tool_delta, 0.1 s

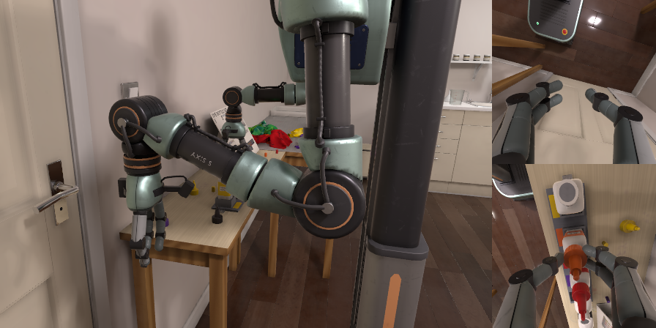R -40 366 1273, 0 100 0, -95 0 32, 25, tips 0 -21 145, 12 20 146, -12 21 146. L -166 330 564, 0 100 0, -3 0 -100, 34, tips 0 26 145, 12 -25 146, -12 -25 146. Base. Camera 513, 1 28 96, 100 -2 0

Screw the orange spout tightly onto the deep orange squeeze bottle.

R501500501500500539485t500528488i500476489m500475489 L500500500500500500501t500501500i500500500m500500500 B500500500
